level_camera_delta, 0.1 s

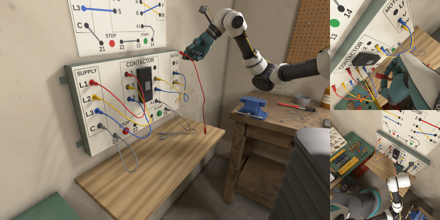R 77 99 785, -74 41 -54, -16 67 72, 1, tips 18 34 106, 19 57 107, 6 45 63, -10 43 56, -22 42 50. Base. Camera 549, -1 41 91, 100 2 0

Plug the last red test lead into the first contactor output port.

R501500499500500500499t501507497i501494496m500500501r500500500l501499501 B500500500
